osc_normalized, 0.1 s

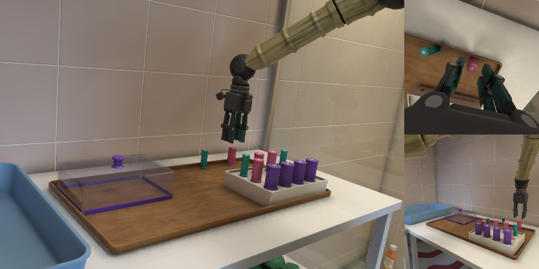R 861 -381 108, 1 0 -100, -12 -99 0, 39. Camera 96 612 372, 66 -72 -21, -72 -69 11

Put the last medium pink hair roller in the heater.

[-0.003, 0.001, -0.002, 0.000, 0.000, 0.000, 0.31]
